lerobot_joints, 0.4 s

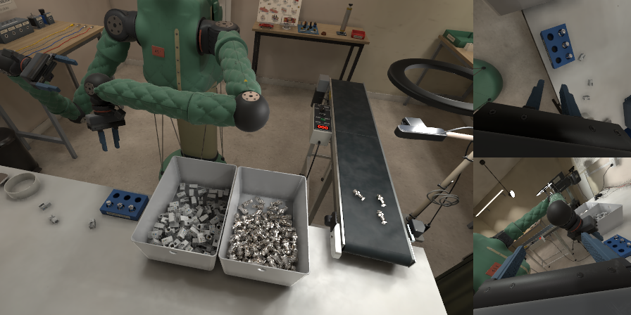R joints 19 32 9 133 -62 79 -6, 527 -213 391, -1 100 -7, 92 -2 -39, 110. L joints 89 27 -91 123 -111 96 154, 635 -31 199, 33 9 -94, 82 -53 24, 32. Torso joints 630. Base. Camera 1195 531 822, -70 -13 -70, -22 97 5
{"right_j1.pos": 19.2, "right_j2.pos": 31.8, "right_j3.pos": 9.0, "right_j4.pos": 133.3, "right_j5.pos": -62.2, "right_j6.pos": 78.5, "right_j7.pos": -6.3, "right_grip.pos": 100, "left_j1.pos": 88.8, "left_j2.pos": 26.8, "left_j3.pos": -91.3, "left_j4.pos": 122.5, "left_j5.pos": -111.2, "left_j6.pos": 95.9, "left_j7.pos": 153.8, "left_grip.pos": 29, "t1.pos": 630.5, "forward.pos": 0.0, "left.pos": 0.0, "turn_left.pos": 0.0}

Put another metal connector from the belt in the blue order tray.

{"right_j1.pos": 19.4, "right_j2.pos": 31.8, "right_j3.pos": 9.1, "right_j4.pos": 133.2, "right_j5.pos": -62.0, "right_j6.pos": 78.6, "right_j7.pos": -6.2, "right_grip.pos": 100, "left_j1.pos": 83.0, "left_j2.pos": 43.8, "left_j3.pos": -79.1, "left_j4.pos": 123.9, "left_j5.pos": -95.9, "left_j6.pos": 84.4, "left_j7.pos": 138.5, "left_grip.pos": 29, "t1.pos": 628.3, "forward.pos": 0.0, "left.pos": 0.0, "turn_left.pos": 0.0}
